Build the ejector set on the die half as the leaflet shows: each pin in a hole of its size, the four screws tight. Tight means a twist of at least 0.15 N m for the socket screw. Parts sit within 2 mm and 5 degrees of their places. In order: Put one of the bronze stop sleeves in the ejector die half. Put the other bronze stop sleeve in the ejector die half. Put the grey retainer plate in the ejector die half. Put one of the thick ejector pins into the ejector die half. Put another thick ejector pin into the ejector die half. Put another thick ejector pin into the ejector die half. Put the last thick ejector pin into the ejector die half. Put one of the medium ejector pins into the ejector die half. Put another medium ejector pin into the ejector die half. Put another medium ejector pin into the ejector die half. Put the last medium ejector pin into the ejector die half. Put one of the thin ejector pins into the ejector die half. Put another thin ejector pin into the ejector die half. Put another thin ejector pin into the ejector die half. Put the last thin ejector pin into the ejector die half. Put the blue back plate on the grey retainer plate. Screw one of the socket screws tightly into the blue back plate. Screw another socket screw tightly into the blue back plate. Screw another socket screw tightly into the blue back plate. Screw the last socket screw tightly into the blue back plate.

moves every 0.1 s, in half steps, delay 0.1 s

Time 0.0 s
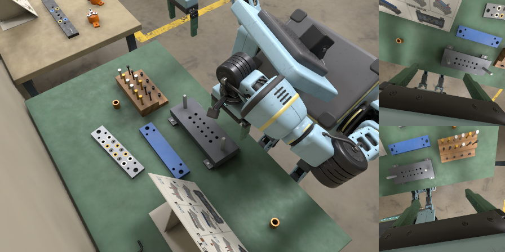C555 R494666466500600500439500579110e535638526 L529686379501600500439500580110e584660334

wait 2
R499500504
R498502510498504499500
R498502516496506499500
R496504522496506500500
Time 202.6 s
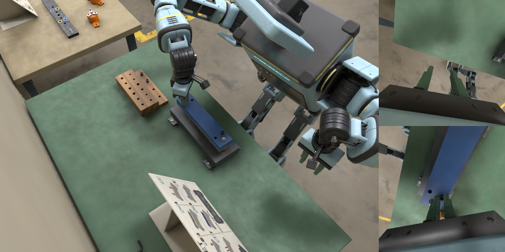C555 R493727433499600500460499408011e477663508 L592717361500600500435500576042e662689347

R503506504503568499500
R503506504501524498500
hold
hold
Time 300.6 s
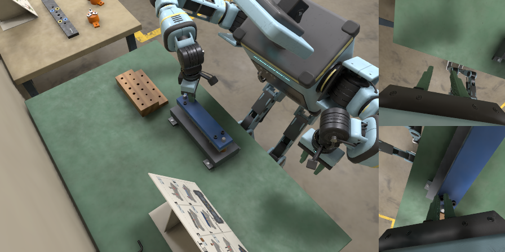C555 R500728438500600501463500407011e476664510 L592717361500600500435500576042e662689347

R498502499500534500500
hold
hold
R500502500500450500510e486526498
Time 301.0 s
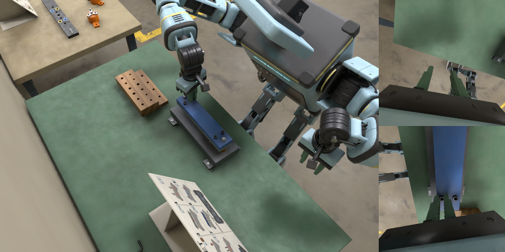C555 R500728437500600500432500427011e477663510 L592717361500600500435500576042e662689347

R500502500500402500507
R498502499500386500500
R500500500500384500500
R500500500498386499500
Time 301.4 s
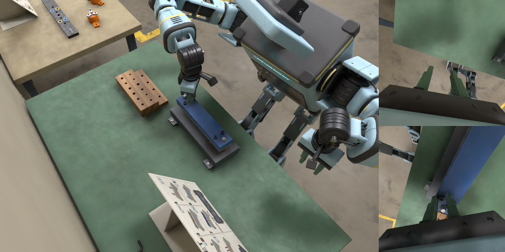C555 R499728437499600501483501401021e474668510 L592717361500600500435500576042e662689347

R500500500498384499500e494518499
R500500500500384500500
R500500500500384500500
R498500499501386498500
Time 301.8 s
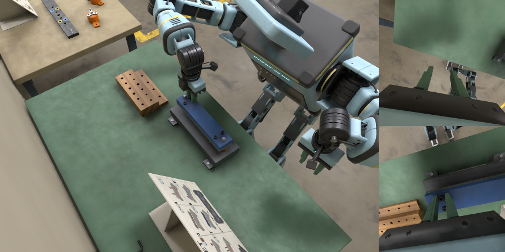C555 R500728437499600500565501424018e472673509 L592717361500600500435500576042e662689347

R500500500501386498500e495516497
R500500500498388499500
R500500500498392499500e497508501
R500500500500392500500
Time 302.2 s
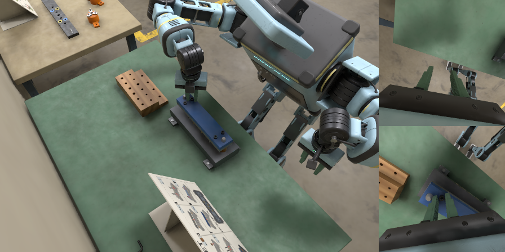C555 R499728437500600500600500499018e471678509 L592717361500600500435500576042e662689347

R500500500500390500500e496512498
R500502500500384500500
R500500500500384500500e497512496
R500500500501386498500
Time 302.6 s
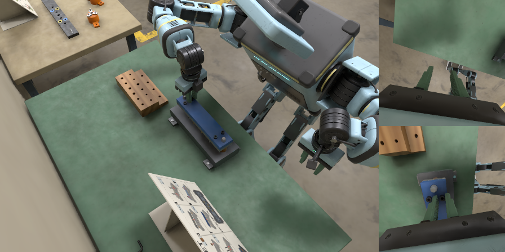C555 R499728437499600500567500575018e470681508 L592717361500600500435500576042e662689347

R500500500501386498500
R500500500500386500500e497514496
R500500500500386500500
R500500500500386500500
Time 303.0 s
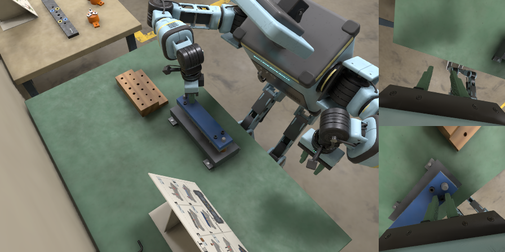C555 R499728438500600501486499599018e469684508 L592717361500600500435500576042e662689347

R500502500501386498500e498514495
R500500500501384498500
R500500500498388499500
R500500500500424500500
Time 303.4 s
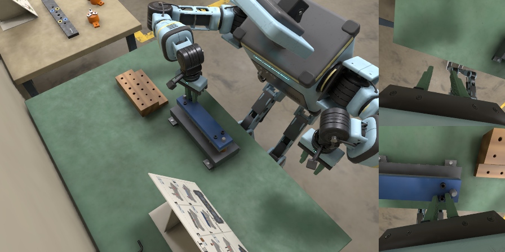C555 R499728437500600501415499553018e469687507 L592717361500600500435500576042e662689347

R498500499500470500483
hold
hold
hold
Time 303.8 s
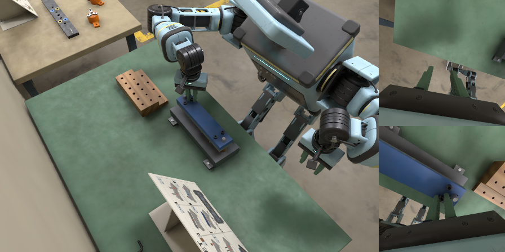C555 R499728437500600500402500521012e469689506 L592717361500600500435500576042e662689347

hold
hold
R500502500500546500500e502490501
R500502500502592501500
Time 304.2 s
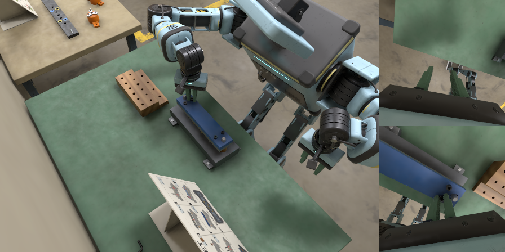C555 R499728437500600500403500525011e469689506 L592717361500600500435500576042e662689347

R500502500502608501500e503482504
R500502500500608500500
R502502501500610500500
R503502499500608500500e504484502
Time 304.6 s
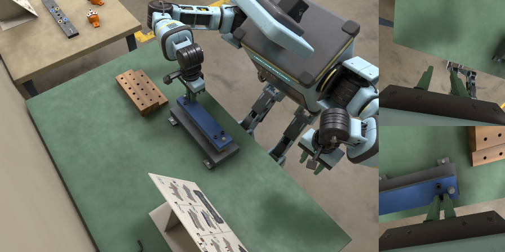C555 R499728438500600501452499588011e469686507 L592717361500600500435500576042e662689347

R503502499500608500500
R503502499500608500500
R503502499502608501500e503484504
R504502497502608501500
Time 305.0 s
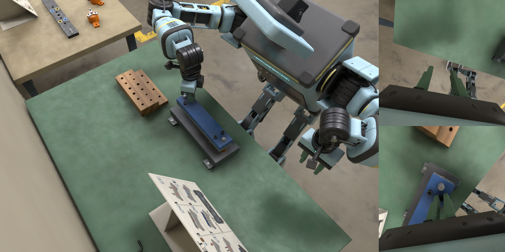C555 R499728438500600500532500595011e470683508 L592717361500600500435500576042e662689347

R502502496499608502500e505480503
R502502496499608502500
R502502496500610500500
R502502496500608500500e505480503
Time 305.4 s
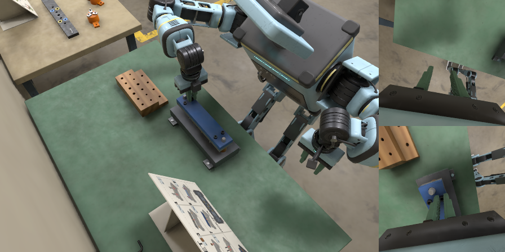C555 R499728438500600501592500540011e471679509 L592717361500600500435500576042e662689347

R502502496499606502500
R500502496499608502500
R500502496499608502500e506482501
R500502496499608502500
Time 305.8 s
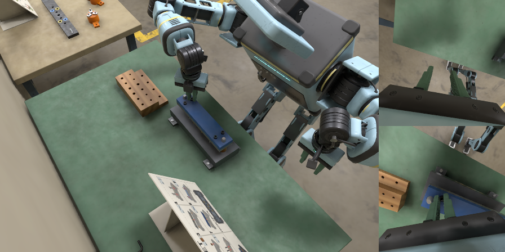C555 R500728438500600501592500461011e472675509 L592717361500600500435500576042e662689347

R500502496499610502500e508478502
R500502496499610502500
R499502497499610502500e511476501
R499502497500600500500
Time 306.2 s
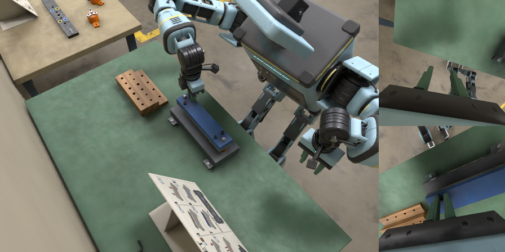C555 R500728438499600500534501406011e473671510 L592717361500600500435500576042e662689347

R499502497500564500500
R499502497500526500500
hold
hold
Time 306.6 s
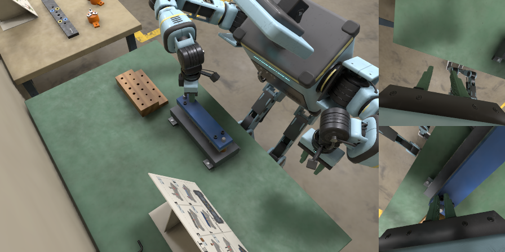C555 R500728438500600500496500400012e475668510 L592717361500600500435500576042e662689347

R499502497500500500510
R499502497500500500506
hold
R500500500
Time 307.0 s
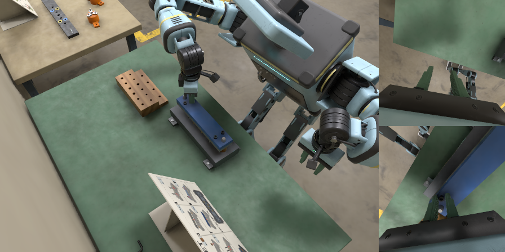C555 R500729437500600500495500400018e475668510 L592717361500600500435500576042e662689347

R502496501
R501482503
R499464506500500500522
R498442523e498500523
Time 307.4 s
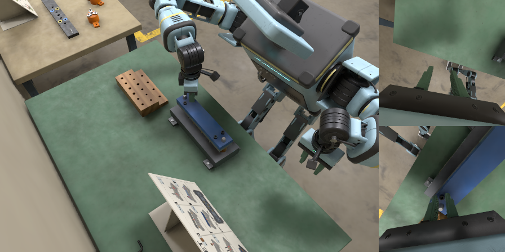C555 R500726438500600500495500400018e475667510 L592717361500600500435500576042e662689347

R498430541e493508539
R496430556e498498550
R496438560e505488555
R497452547e507488545
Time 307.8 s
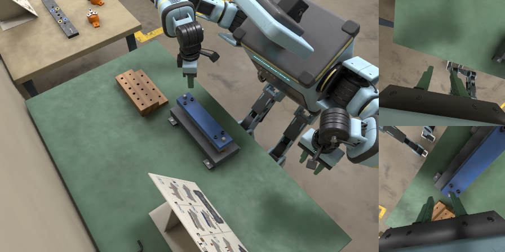C555 R499711447500600500495500400040e475667518 L592717361500600500435500576042e662689347

R498468532
R499484515
R500494504
hold
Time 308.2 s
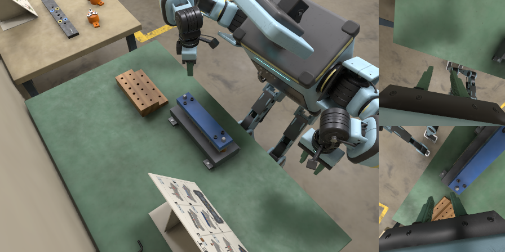C555 R499705454500600500495500400040e476665525 L592717361500600500435500576042e662689347

hold
hold
hold
hold
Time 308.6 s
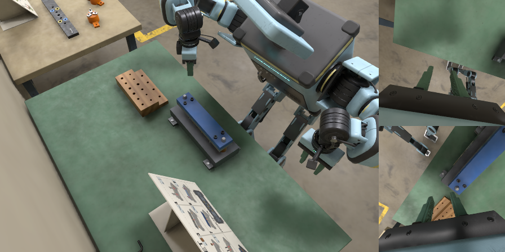C555 R499705454500600500495500400040e476665525 L592717361500600500435500576042e662689347

hold
hold
hold
hold
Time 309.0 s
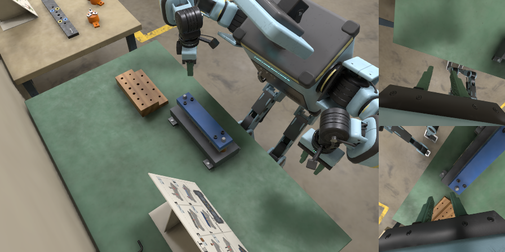C555 R499705453500600500495500400040e476665525 L592717361500600500435500576042e662689347

done
